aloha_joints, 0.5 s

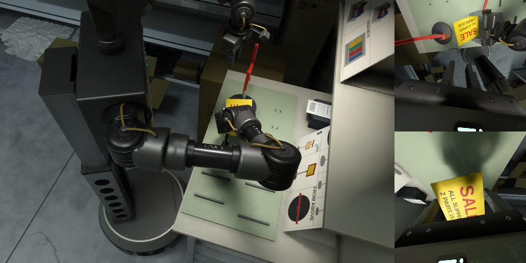R joints 90 22 -115 126 -41 -42 -75, 458 -30 999, 40 45 -80, -90 36 -25, 104. L joints 132 11 -104 111 -69 37 -35, 431 67 1258, 0 0 -100, -73 -68 0, 26. Torso joints 845. Base. Camera 159 -679 1996, 11 54 -84, 99 -16 3
[2.308, 0.191, -1.821, 1.933, -1.204, 0.638, -0.618, 0.23, 1.569, 0.375, -1.999, 2.195, -0.714, -0.728, -1.314, 0.95, 0.845, 0.000, 0.000, 0.000]

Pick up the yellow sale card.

[2.309, 0.190, -1.821, 1.933, -1.205, 0.639, -0.618, 0.23, 1.337, 0.590, -1.874, 2.288, -0.301, -0.908, -1.288, 0.90, 0.844, 0.000, 0.000, 0.000]
